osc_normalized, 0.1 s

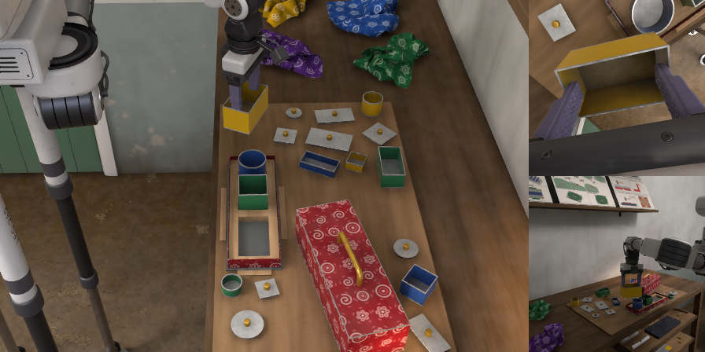R 541 183 184, 0 0 -100, -41 -91 0, 76. Base. Camera 553 -949 1037, 2 72 -69, 100 -2 0

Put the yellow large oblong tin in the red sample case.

[0.006, -0.164, 0.016, 0.006, 0.000, 0.061, -0.43, 0.000, 0.000, 0.000]
